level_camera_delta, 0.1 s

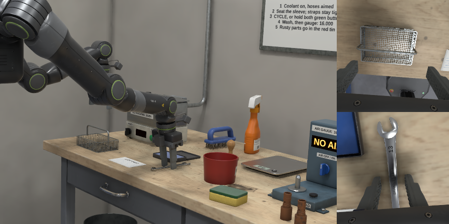R 22 496 1884, 11 99 9, 64 0 -76, 37. L -249 334 2137, 0 100 0, 65 0 -76, 110. Camera 510, 1 16 99, 100 -4 0

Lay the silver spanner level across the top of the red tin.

R501501500500500500463 L501500500
